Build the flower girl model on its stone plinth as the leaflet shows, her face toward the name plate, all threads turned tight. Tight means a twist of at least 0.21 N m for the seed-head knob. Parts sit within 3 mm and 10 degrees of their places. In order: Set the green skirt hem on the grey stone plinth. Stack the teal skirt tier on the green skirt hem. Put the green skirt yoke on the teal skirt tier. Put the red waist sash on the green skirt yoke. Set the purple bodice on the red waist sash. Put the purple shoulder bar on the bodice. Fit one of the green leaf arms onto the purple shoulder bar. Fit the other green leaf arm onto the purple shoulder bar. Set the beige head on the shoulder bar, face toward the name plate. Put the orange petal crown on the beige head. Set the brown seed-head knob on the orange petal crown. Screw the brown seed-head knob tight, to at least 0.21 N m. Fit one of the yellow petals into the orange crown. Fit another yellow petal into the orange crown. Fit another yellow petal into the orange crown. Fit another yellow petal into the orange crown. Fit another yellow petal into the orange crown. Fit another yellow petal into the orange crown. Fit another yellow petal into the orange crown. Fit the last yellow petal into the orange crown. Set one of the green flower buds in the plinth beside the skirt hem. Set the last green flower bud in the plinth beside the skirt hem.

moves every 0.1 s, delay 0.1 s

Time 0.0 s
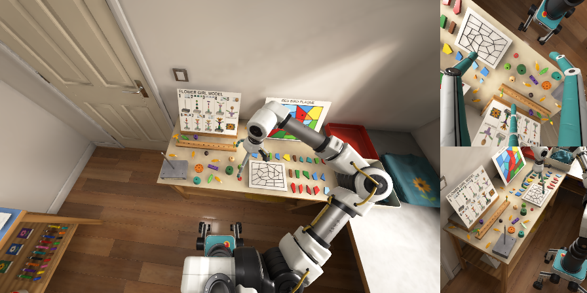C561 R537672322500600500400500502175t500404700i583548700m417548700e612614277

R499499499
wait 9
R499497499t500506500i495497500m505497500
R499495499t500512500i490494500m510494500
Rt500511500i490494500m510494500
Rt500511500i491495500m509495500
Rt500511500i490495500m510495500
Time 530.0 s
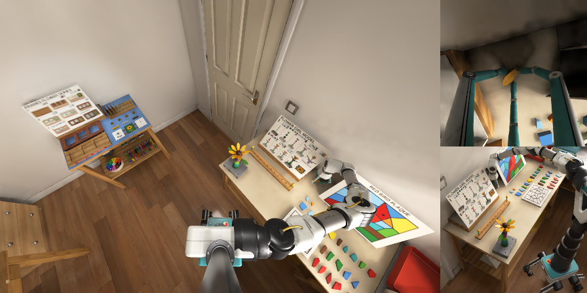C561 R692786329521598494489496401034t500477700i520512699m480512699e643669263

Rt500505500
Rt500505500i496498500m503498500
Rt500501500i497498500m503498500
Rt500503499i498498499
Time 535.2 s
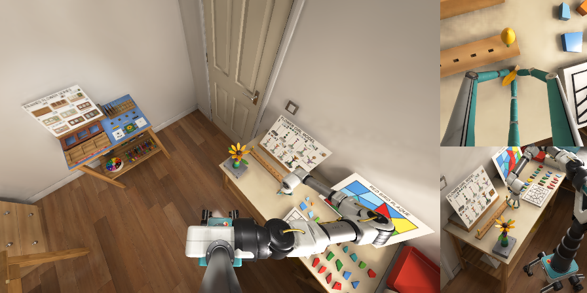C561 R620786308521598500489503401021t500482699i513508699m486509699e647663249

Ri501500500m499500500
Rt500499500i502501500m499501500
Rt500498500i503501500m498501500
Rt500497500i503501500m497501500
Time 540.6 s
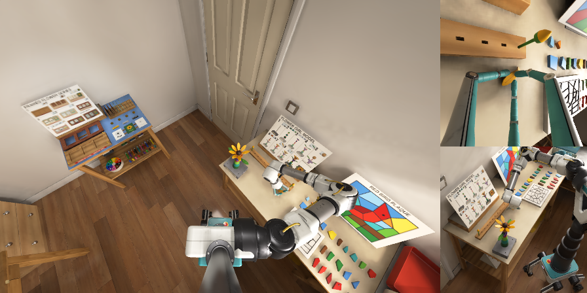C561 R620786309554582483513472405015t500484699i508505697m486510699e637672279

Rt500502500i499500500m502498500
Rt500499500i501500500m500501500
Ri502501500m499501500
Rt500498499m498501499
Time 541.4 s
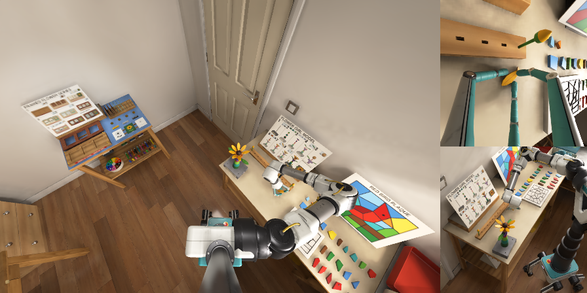C561 R620786309554582483513472405028t500478699i514508698m481513699e637672279

Rt500497501i505503501m498499500
Rt500496501
Ri502501500
R499498499t500496501m498500500
R499495499t500496501
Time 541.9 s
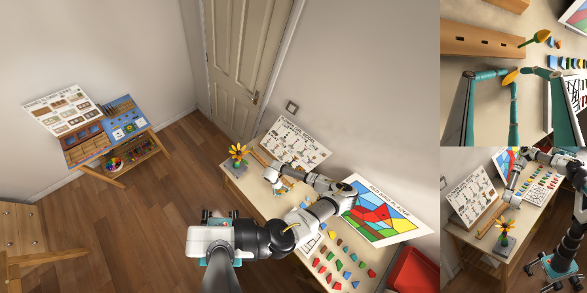C561 R620786309554582483513472405035t500477699i521512699m479512699e637672279

R499492499t500496501m499500500
R499491499t500499500
R499492499t500501499
Rt500502499
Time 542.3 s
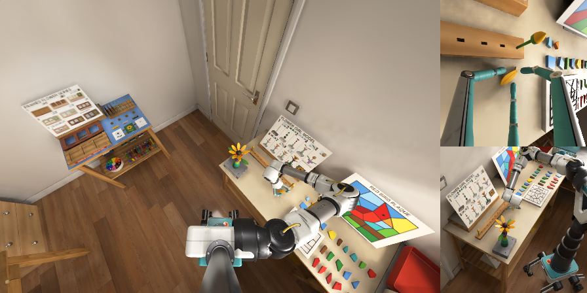C561 R620783309554582483514472405039t500473700i522513699m478512699e638671278

hold
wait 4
R498502499500496500500
R498506499500492500500
R498507499500491500500
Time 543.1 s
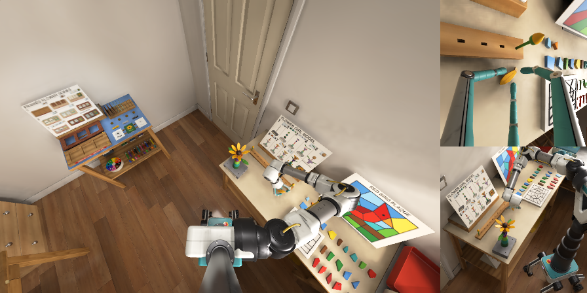C561 R620783309554582484515472405038t500475699i522513699m478512699e638671278

R498506499500493500500
hold
hold
Ri499499500m501500500
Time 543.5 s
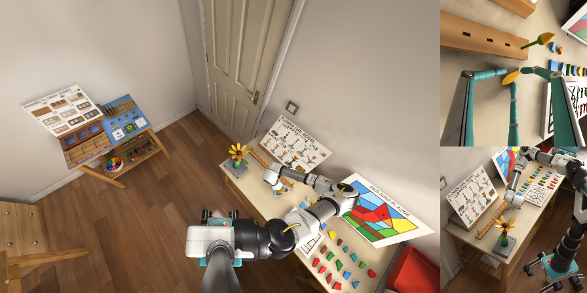C561 R619785310556582489523472407037t500475699i522513699m478512699e638672278

Rt500504499i494496498m506496498
Rt500506499i491495498m509495498
Rt500499501i502501501m498501501
hold
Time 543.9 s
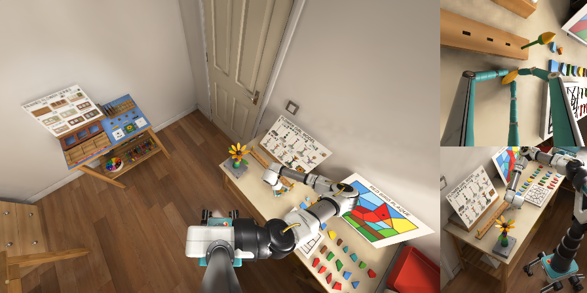C561 R619786310556582489523472407024t500480698i515509698m485509698e638672278

Rt500497501i499500501m497502501
Ri496498500m499500500
Ri496498500
Rt500501500i499499500m502499500
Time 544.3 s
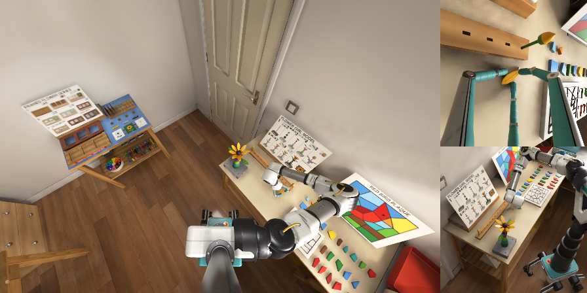C561 R619786310556582489523472407030t500478699i516509699m480512699e638672278

Rt500504499i496498499m505497499
Rm505497499
Rt500503500i496498499m504498499
Rt500503500m503498499
Ri498499500
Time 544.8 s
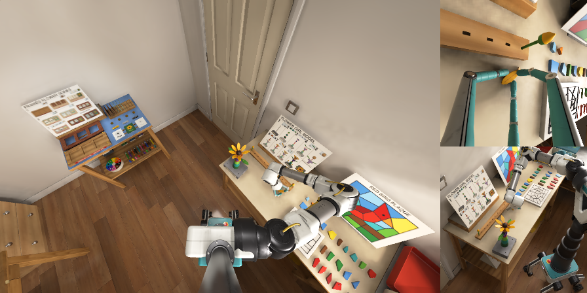C561 R619786310556582489523472407022t500481699i512507698m484510698e638672278

Rt500503499i498499499m503497499
hold
Ri499499500
hold
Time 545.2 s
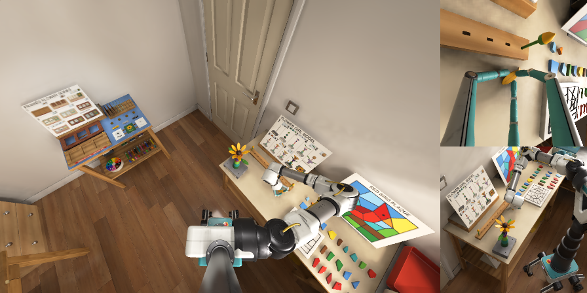C561 R619786310556582489523472407019t500482699i510506697m485510698e638672278

hold
R499493499
R499486499
R499481499
R499482499
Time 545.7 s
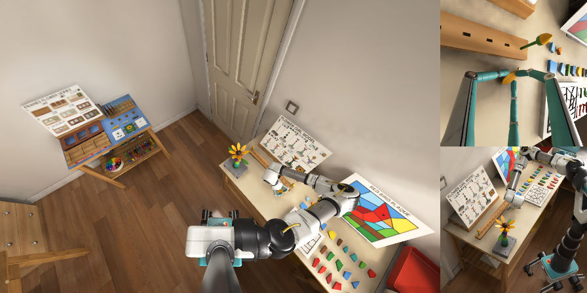C561 R619784310556582489523472407018t500482698i509505698m485510698e638671277

R499487499
Rt500503500i499499500m504496500
Rm504496499
Rt500504499i499499499
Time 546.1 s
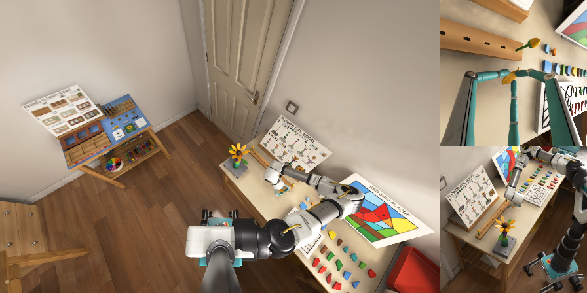C561 R620779310555582489523472407018t500482699i509505698m485510699e639670275

Rt500505498i498499499m505495498
R498498500499499500500t500506499
R496493501495493502500t500505499m505494498
R491485504491486505500m505493498
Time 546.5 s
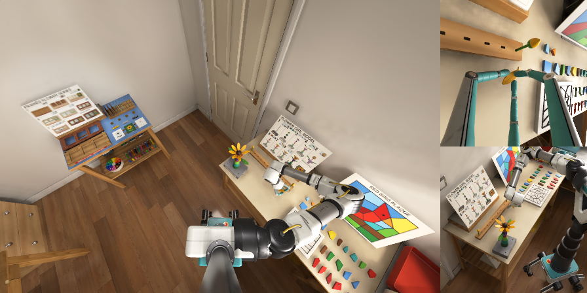C561 R619779310556582489523471407016t500483699i507504697m486510699e639670275

R479471510485475509500i499500500e501485501
R467457517480466512500
R457448522478461513500t500505499i498499500m506493498
R453446524478460513500t500506498i498499499m506492497
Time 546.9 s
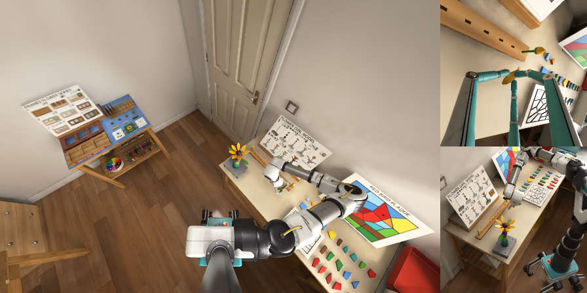C561 R613771313551586489550461423015t500483699i506504697m486510699e639665277

R451446525480461512500
R450446526481462512500
R450446526483462512500m506492498
R450447526484463512500
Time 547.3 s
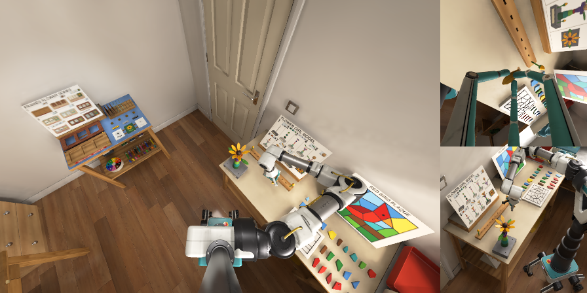C561 R596752322542590490584457467013t500483699i504503696m486510699e636659285

R449448526485462512500e482479529
R448449526486462512500e479478529
R447450527487461512500e477479529
R447451527488461512500e474480529
